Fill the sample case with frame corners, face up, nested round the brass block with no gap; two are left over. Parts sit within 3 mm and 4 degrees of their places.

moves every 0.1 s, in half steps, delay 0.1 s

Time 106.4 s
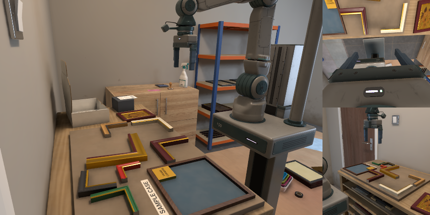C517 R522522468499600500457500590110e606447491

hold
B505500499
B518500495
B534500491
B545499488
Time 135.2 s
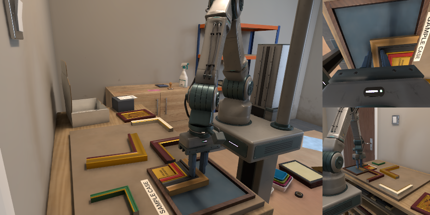C517 R527591383500600500408500461033e550466436

R500500500
R500488500
R495474507
R477466533
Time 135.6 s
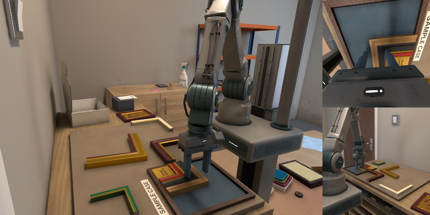C517 R526590383500600500408500461052e550466437

R459472563
R441484591
R431494608
R428498613
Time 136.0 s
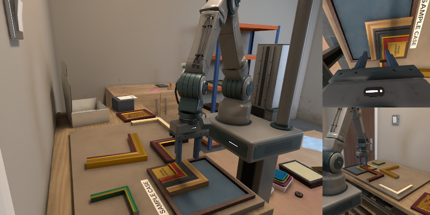C517 R518585394500600500408499461052e550462446

R428500613
R436500602
R444500587
R462500559
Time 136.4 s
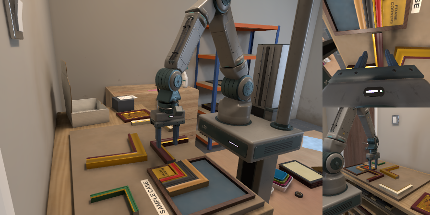C517 R503585417500600499408499461052e545460458

R477500535502500498500
R490500515
R495500505500500500500
R497500504
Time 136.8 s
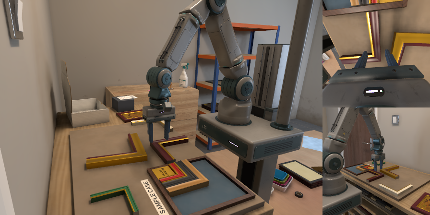C517 R497585426500600500408500461052e543460462

hold
hold
hold
hold
R502510500
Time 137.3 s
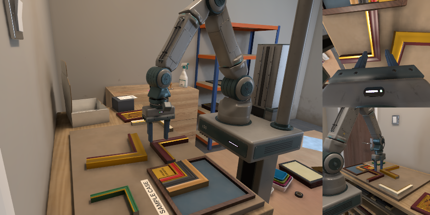C517 R497585427500600500408500461052e543460462

R502520500
R502530500500500502500
R502532500
R502524500
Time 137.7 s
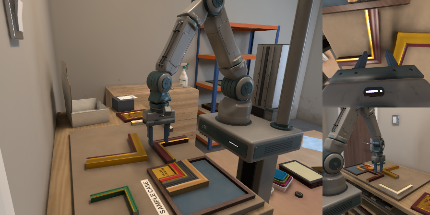C517 R497589427499600500408499461052e541461461

R500514500
R500506500
hold
hold
